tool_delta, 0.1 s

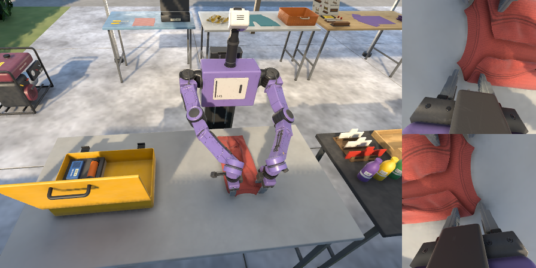R 181 968 602, 9 99 10, 10 9 -99, 49. L 328 968 618, -11 99 7, -11 -9 99, 47. Base. Camera 999, 2 70 71, 100 -3 0

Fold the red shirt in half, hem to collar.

R499501508500500500500 L499499509500500500500 B500500500
